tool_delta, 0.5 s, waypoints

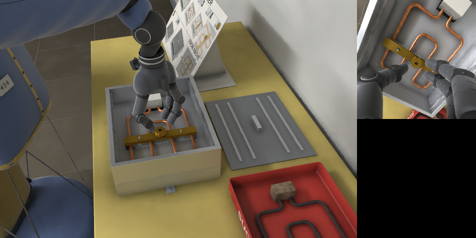R -81 628 729, 1 100 0, 77 -1 64, 35, tips 0 -29 176, 15 28 178, -15 28 178. Camera 1580, -3 65 76, 100 5 0

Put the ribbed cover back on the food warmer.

R478560455500500436499t500500500i500499500m500501500
